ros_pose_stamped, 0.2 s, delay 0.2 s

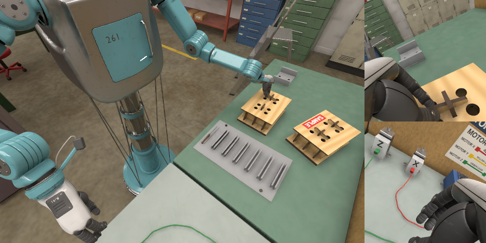R 450 -396 1117, 3 14 -99, 97 -26 0, 23, tips 15 28 124, 21 65 126, 4 66 125. L 532 483 986, 34 8 -94, 4 -100 -7, 0, tips 16 -38 125, 17 -55 126, 6 -44 67. Base. Camera 686 -339 1587, -45 49 -74, 75 66 -2
right_pose: {position: {x: 0.4503, y: -0.3964, z: 1.1165}, orientation: {x: -0.791, y: -0.607, z: -0.055, w: 0.044}}
right_gripper: {position: 0.0225}
right_thumb: {thumb_x: 0.0148, thumb_y: 0.0280, thumb_z: 0.1245}
right_index: {index_x: 0.0209, index_y: 0.0653, index_z: 0.1257}
right_middle: {middle_x: 0.0038, middle_y: 0.0658, middle_z: 0.1250}
left_pose: {position: {x: 0.5322, y: 0.4834, z: 0.9863}, orientation: {x: -0.984, y: -0.014, z: -0.173, w: 0.036}}
left_gripper: {position: 0.0000}
left_thumb: {thumb_x: 0.0159, thumb_y: -0.0377, thumb_z: 0.1250}
left_index: {index_x: 0.0167, index_y: -0.0547, index_z: 0.1262}
left_middle: {middle_x: 0.0064, middle_y: -0.0438, middle_z: 0.0673}
base: {forward: 0.0000, left: 0.0000, turn_left: 0.000}

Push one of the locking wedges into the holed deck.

right_pose: {position: {x: 0.4504, y: -0.3964, z: 1.1165}, orientation: {x: -0.791, y: -0.607, z: -0.055, w: 0.044}}
right_gripper: {position: 0.0228}
right_thumb: {thumb_x: 0.0147, thumb_y: 0.0278, thumb_z: 0.1245}
right_index: {index_x: 0.0209, index_y: 0.0647, index_z: 0.1257}
right_middle: {middle_x: 0.0037, middle_y: 0.0658, middle_z: 0.1250}
left_pose: {position: {x: 0.5388, y: 0.4828, z: 0.9859}, orientation: {x: -0.984, y: -0.018, z: -0.175, w: 0.036}}
left_gripper: {position: 0.0005}
left_thumb: {thumb_x: 0.0167, thumb_y: -0.0431, thumb_z: 0.1236}
left_index: {index_x: 0.0174, index_y: -0.0494, index_z: 0.1246}
left_middle: {middle_x: 0.0065, middle_y: -0.0438, middle_z: 0.0674}
base: {forward: 0.0000, left: 0.0001, turn_left: 0.000}
